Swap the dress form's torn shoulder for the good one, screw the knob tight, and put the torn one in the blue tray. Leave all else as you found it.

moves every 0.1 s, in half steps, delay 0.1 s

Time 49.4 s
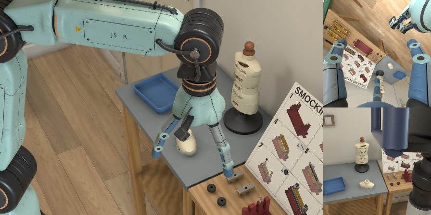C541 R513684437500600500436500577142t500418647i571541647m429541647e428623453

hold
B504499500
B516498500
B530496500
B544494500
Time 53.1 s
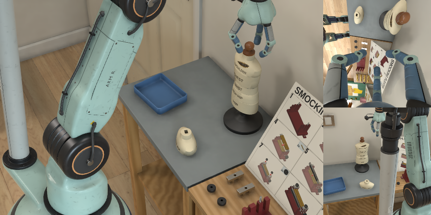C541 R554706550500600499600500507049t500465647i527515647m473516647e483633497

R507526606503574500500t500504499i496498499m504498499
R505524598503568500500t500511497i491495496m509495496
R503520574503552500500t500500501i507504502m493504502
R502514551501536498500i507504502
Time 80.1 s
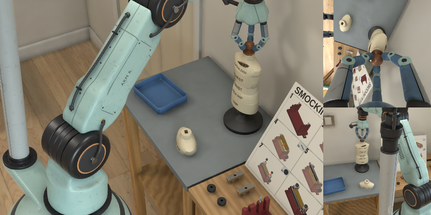C541 R555724577500600500590500544024t500480647i517510647m482509646e494649516

R500498500498394499500i490492495
R500498500500394500500
R502498501500396500500
R502498501500394500500
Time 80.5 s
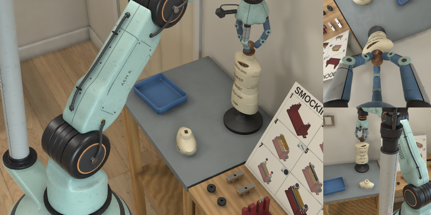C541 R555724577500600500529500596024t500480647i517510647m482509647e494649516

R502498501498394499500
R500498500498396499500
R500498500500394500500
R500498500500392500500
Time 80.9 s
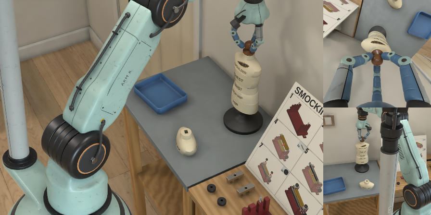C541 R555724577500600500451500587024t500480647i517510647m483509647e494649516

R499498502500394500500
R499498502500394500500
R499498502498392499500
R499498502498392499500
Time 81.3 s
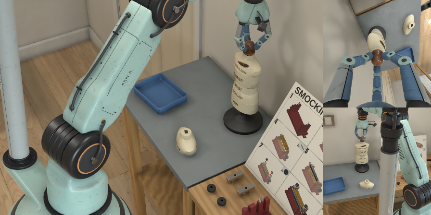C541 R555724577500600500403500524024t500480647i517510647m483509647e494650516

R499498502500394500500
R500498500500402500500
R500498500500440500500
R499498502500478500500
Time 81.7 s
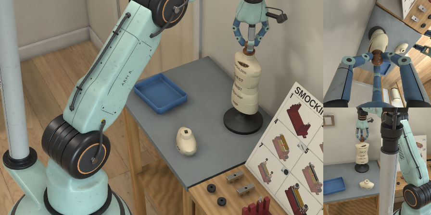C541 R555723577500600500412500452024t500480647i517510647m483510647e494650516

Rt500508496i492492495m509495496
Rt500508497i493493496m508496497
Rt500506498i494494497m506496498
R500498500500508500500t500502499i497498499m502498499
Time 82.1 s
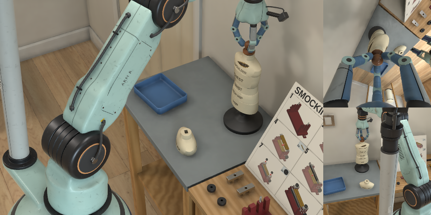C541 R555723577500600500414500448024t500480647i518510647m483510647e494650516

R500500500500518500500t500499500i500501500m499500500
R500500500500532500500t500497500i502502500m497501500
R500500500500548500500t500496500i503503500m496502500
R500500500500574500500
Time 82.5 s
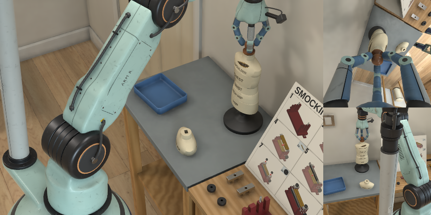C541 R555723577500600500406500465029t500478647i520511647m481511647e494650516

R500500500500594500500
R500500500501602498500
R500500500501606498500i500500499
R498500499502604501500
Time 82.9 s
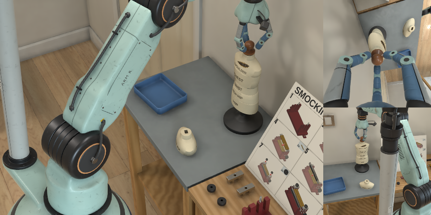C541 R555723577501600500407501536034t500475647i522513647m479512647e494649516

R500500500502604501500
R500500500500606500500
R500502500500606500500
R500502500502604501500
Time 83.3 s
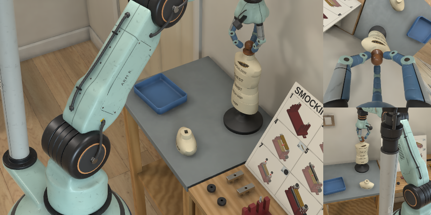C541 R555723577501600500461500592034t500475647i521512646m478512647e493649516

R500500500502604501500
R500500500500604500500
R500500500500606500500
R500500500502604501500
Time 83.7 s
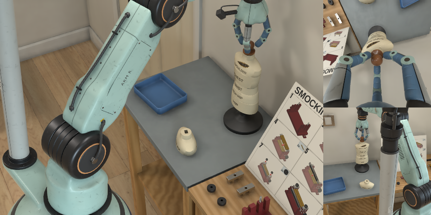C541 R555724577500600500538500592034t500475647i521512646m478512647e494649516

R501500498502604501500
R501500498500606500500
R500500500500606500500t500506499i496497500m505497499
R499500502500606500500i492495500
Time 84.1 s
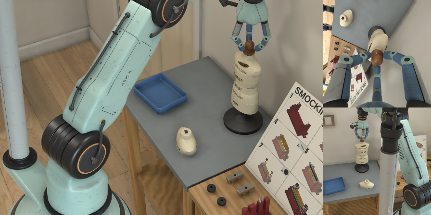C541 R555724577500600500593500536033t500476647i521512646m479512647e494649516

R500500500500598500500t500506500i496498501m505497500
R500500500500560500500t500499500i498499500m500499500
Rt500504498i494498497m505496497
R500500500500502500500t500508496i489495494m510493494
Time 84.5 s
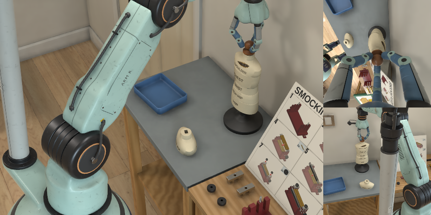C541 R555723577500600499598500481026t500479647i519509647m481511647e494650516

Ri489496495m510494495
R498500499500494500500
R500498497500458500500
R501498498500418500500i489496495m510494495
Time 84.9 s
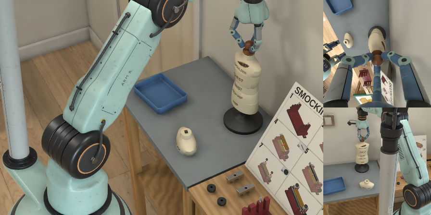C541 R555724577500600499599500486024t500481646i517510646m482510646e494649516

R501498498500400500500t500508497i488494494m512494495
R500498497500398500500t500509496i487493493m514494494
R500498497500400500500t500510496m514494493
R501498498500400500500m514493493
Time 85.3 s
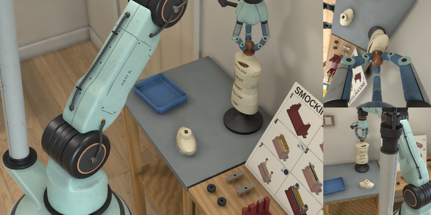C541 R555724577500600500582500557023t500481646i517510646m482510646e494649516

R501498498500398500500
R500498500500396500500
R500498500500398500500
R500498500498398499500
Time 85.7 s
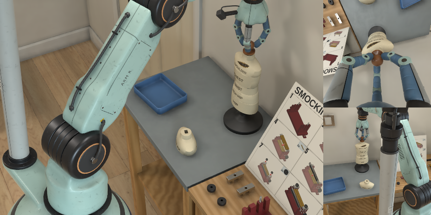C541 R555724577500600500519500598023t500481646i517510646m482510646e494649516

R500498500498398499500
R500498500500398500500
R500498500500400500500
R500498500500400500500m515494493
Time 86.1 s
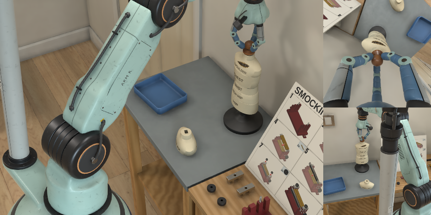C541 R555724577500600500445500583023t500481646i517510646m482510646e494649516

R500498500500398500500
R500496500500400500500
R500496500498398499500
R500494500498398499500
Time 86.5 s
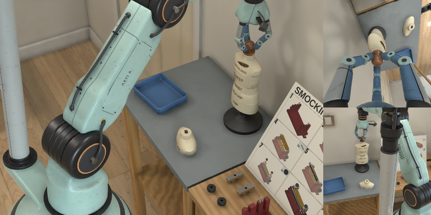C541 R555723577500600500402500521023t500481646i517510646m482510646e494649516

R500494500500398500500
R500496500500406500500
R500498500500442500500
hold
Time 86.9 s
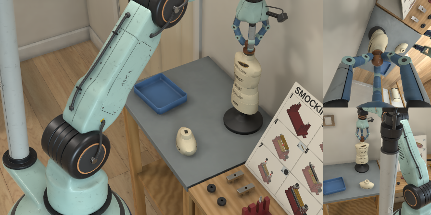C541 R555723577500600500412500452023t500481646i517509646m482510646e494649516

hold
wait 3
R500502500
hold
hold
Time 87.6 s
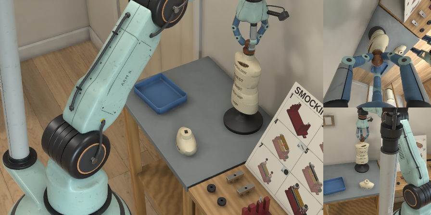C541 R555723577500600500414500449023t500481646i517509646m482510646e494649516

hold
R500486500
R498472499
R493470490500504500500
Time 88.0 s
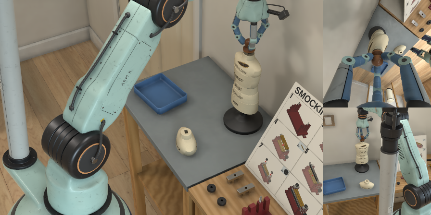C541 R555721577500600500414500449023t500481646i517509646m482510646e494649516

R482478477500512500500
R468500459500520500500
R454524444500528500500
R452550440500532500500
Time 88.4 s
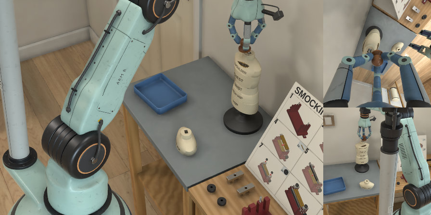C541 R550719570500600500409500459023t500481646i517509646m482510646e489643511

R452570443500536500500
R457584454499536502500
R461590462499536502500
R467594471500536500500
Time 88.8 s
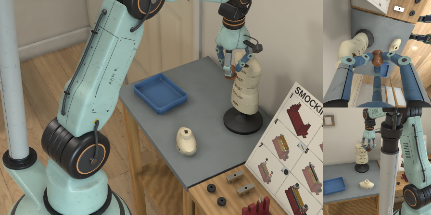C541 R540735559500600500401500485023t500481646i517509646m483510646e483636504

R469596478500536500500t500509496i486494493m515495493
R473600483500536500500
R477602488500536500500
R481604491500536500500
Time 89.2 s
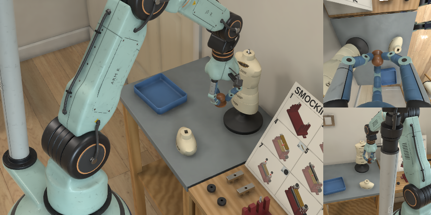C541 R533757554500600500401500513023t500482646i517510646m483511646e485638506

R486604495500536500500
R490604497500536500500
R492600497501534498500
R496582499501528498500
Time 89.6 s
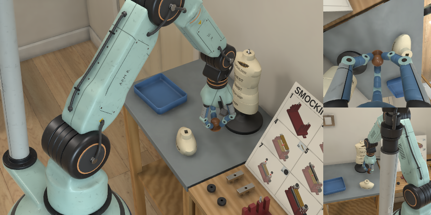C541 R531780553500600499408500540023t500482646i517510646m483511646e492647514

R497564500502522501500
R500546500
R502528501501502498500i485494492m514493493
R500512500
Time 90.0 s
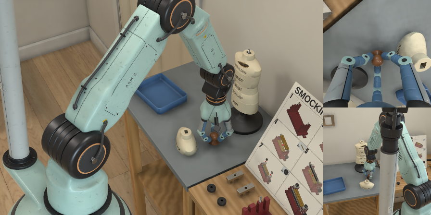C541 R530793553499600500414500552023t500482646i517510646m483511646e498656520

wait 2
Rt500506497i489496495m511495495
R500500500t500502499i496498499m504498499
R500496500t500499500i501500500m499500500
R500492500t500497500i503502500m497502500
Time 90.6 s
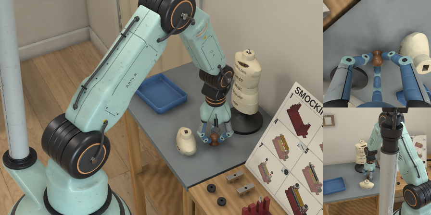C541 R530794553500600500414500551024t500481646i518510646m482511646e498656520

R498472499500502500500t500495500i504503500m496503500
R498448499500506500500t500486500i512507500m488507500
R500424500500518500500i509505500m491505500
R500406503499530502500i506504500
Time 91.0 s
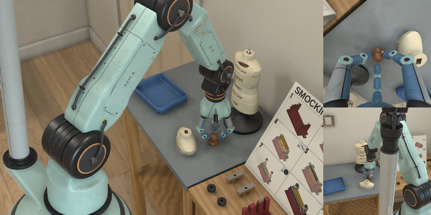C541 R530787553500600500415500553037t500474646i523513646m477514647e496652518

R502392504499536502500
R502390507500536500500m499500500
R506392509500536500500
R509392511499538502500
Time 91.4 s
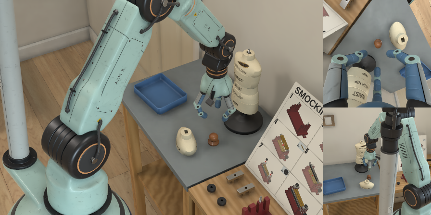C541 R531765554501600500431500573052t500466646i529517646m471517646e487640509

R513392517499538502500
R519396521499536502500
R528400526499536502500
R538402530500538500500
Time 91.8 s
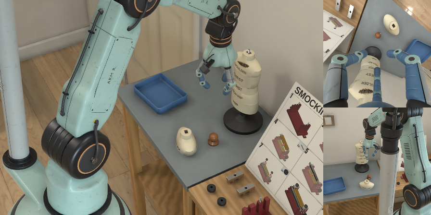C541 R533741557500600500455500589052t500466646i529517646m471517646e480634503

R549416538500536500500
R559432548500534500500
R565458557500534500500
R565486560500532500500
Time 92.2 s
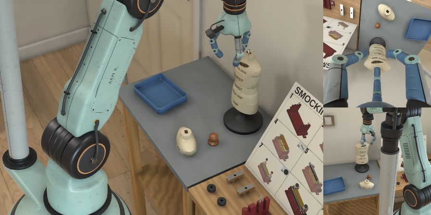C541 R543722565500600500481500598052t500466646i529517646m471517646e483637506

R552508551502524501500
R534516535502516501500
R516512519501510498500
hold
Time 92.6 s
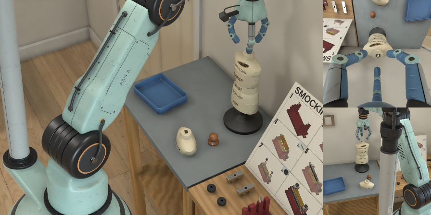C541 R554721576499600500500500600052t500466646i529517646m471517646e493648515

hold
hold
hold
hold
hold
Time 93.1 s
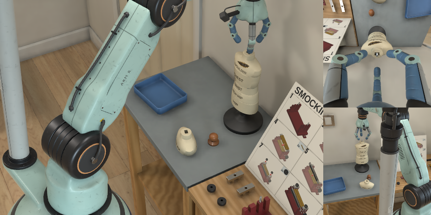C541 R555722577500600500502500600052t500466646i529517646m471517646e493648516

R502512501t500504500i497498500m504498500
R503524502
R503532502m503498500
R502532501t500503500i495497499m504497499
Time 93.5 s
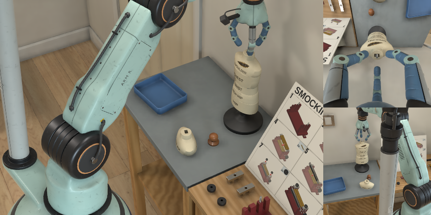C541 R555725577500600500502500600046t500469646i527516646m474516646e494649516

R500530500t500499500i500499500m500499500
R500526500t500504499i494496498m507496498
R500514500t500500501i501501501m499501501
R500506500t500504501i497498501m503498501
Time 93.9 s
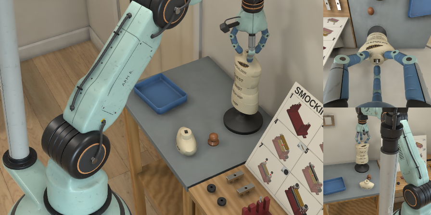C541 R555731577500600500502500600038t500472646i523513645m478513646e494650517

R500502500t500510501i493496501m507496501
Rt500502499i497498499m503498499
R500500500500502500500t500506497i491495496m509495496
Rt500511494i485491492m515491492
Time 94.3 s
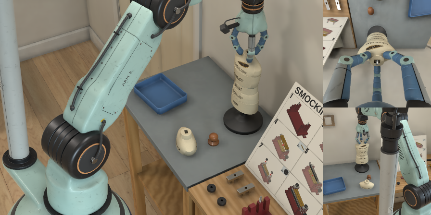C541 R555732577500600500502500600033t500475647i521512647m479512647e494650517

Rt500514494i483490491m517490491
hold
R500496500
R500480500
R500460500
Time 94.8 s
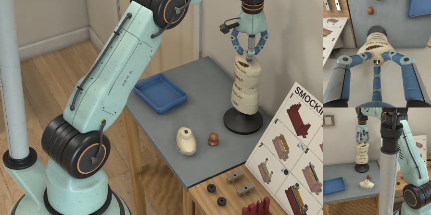C541 R555732577500600500503500600030t500476646i520511646m481511646e494650517

R500448500
R500446500t500514494i483490491m517490491
R500444500t500515494i482490490m518489490
R498448499
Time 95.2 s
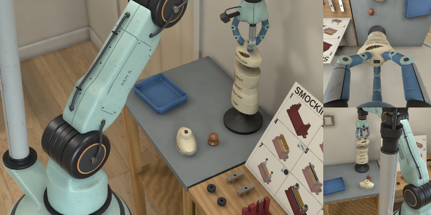C541 R555721577500600500503500600030t500476646i520511646m481511646e493649516

R490456497
R479466495499498502500i482490491
R455484490
R432502485500496500500
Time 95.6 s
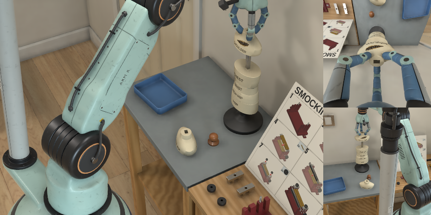C541 R553712577500600500502500600030t500476646i520511645m480511646e492647515

R424532489
R429560495500496500500
R443582503499494502500
R451594509499494502500
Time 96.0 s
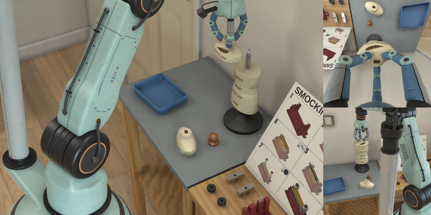C541 R538718574501600500499500600030t500476646i520511646m480511646e482638509

R459598512500496500500
R462600512502496501500
R462604512502494501500
R466600512500494500500
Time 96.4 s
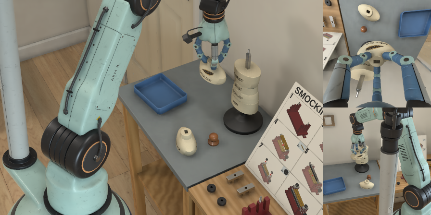C541 R528741577500600500495500600030t500476646i520511646m480511646e481640513

R468604514500496500500
R472604512500496500500
R473604510500494500500
R477600508
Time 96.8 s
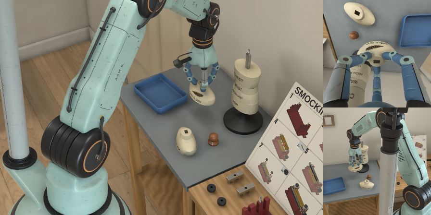C541 R521764579500600499492501600030t500476646i520511646m480511646e484647522

R485588507503496500500
R492572501
R497548500
R500528500i483489491
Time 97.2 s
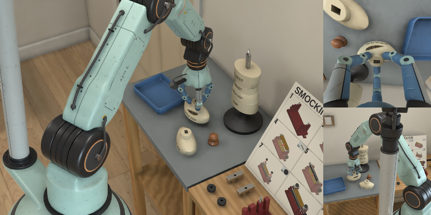C541 R517783581500600500488500599030t500476646i520511646m480511646e487656530

R500514500
hold
hold
R500502500t500507497i491494496m510494496
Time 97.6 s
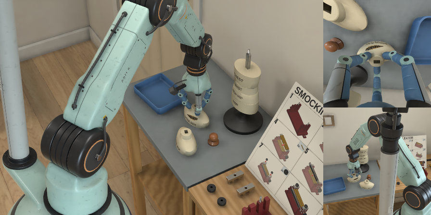C541 R517787581500600500489500599030t500476646i520511645m481511646e488658531

R500500500t500499500i499500500m501500500
R500498500t500498500i502501500m498501500
R498494499t500496500i503502500m497502500
R498482499t500492500i507504500m492505500
R498468496500504500500i507505500m492505500
R494466478500512500500
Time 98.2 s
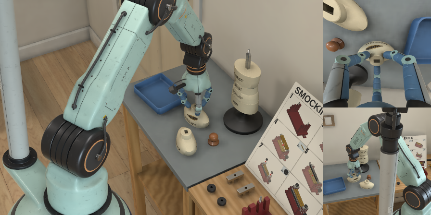C541 R517785581500600500488500599040t500470646i524513646m476513646e488657530

R486470455500522500500
R478476432499532502500
R471482417499538502500t500500501i501500501
R470488412500540500500
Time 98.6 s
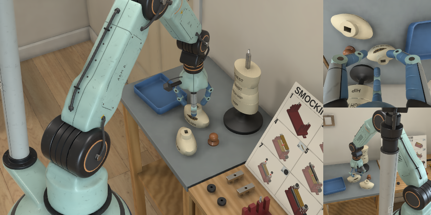C541 R514779571500600500505500600052t500466646i529517646m470517646e485649523

R471494417500536500500
R479500437499528502500
R486502458497518500500
R494500481497508500500
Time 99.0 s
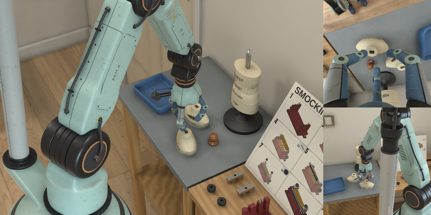C541 R508777554500600501531499595052t500466647i530517647m470517646e482641514

hold
hold
R500500500500500500500
hold
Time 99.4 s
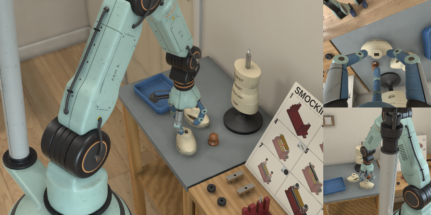C541 R507777552500600500535500594052t500466647i530517647m470517646e481640513

hold
R503512500t500504500i496498500m504498501
R506524499
R506530499t500502500i498499500m501500500
R504530501t500506498i493496498m506497498
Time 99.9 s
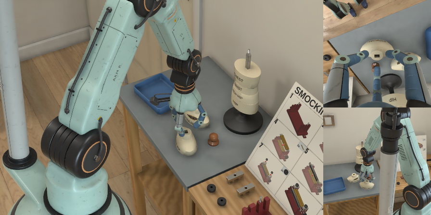C541 R508780551500600500535500594046t500469647i527515647m473516647e483642515

R502530501t500501500i499500500m501499500
R500524500
R500514500
Rt500506500i495497500m505497500
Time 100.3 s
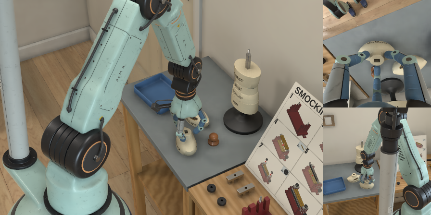C541 R508786551500600500535500594042t500471647i525514647m474515647e486645518

R500502500t500503499i498499499m503499499
R500500500500498500500t500507498i491495497m509495497
R500500500t500501500i496497500m505497500
Rt500499501i501500501m500500501
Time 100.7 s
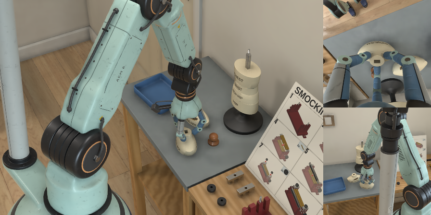C541 R508787551500600500534500594033t500475646i521512646m479512646e486646519

Rt500505498i494497497m506497497
Rt500512495i486492493m513492493
R500498500
R502476501500498500500i488493494m512493494
R506450502500496500500
R519424509500494500500
